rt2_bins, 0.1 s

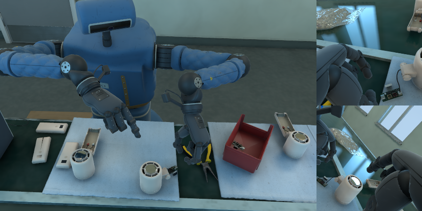R 714 133 906, 28 30 -91, 62 66 41, 62, tips 17 -7 124, 28 99 125, 6 44 75, -13 40 67. L 718 311 807, 24 -35 -91, -75 -65 5, 10, tips 17 -27 108, 26 -64 109, 6 -44 69, -13 -41 61. Camera 1196 236 1418, -76 -1 -65, -3 100 2

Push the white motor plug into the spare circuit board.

0 128 128 128 128 128 128 90 128 128 128 128 128 128 128 128 128 128 128 128 126 132 139 128 128 128 228 128 128 128 128 128 128 128 128 129 128 128 129
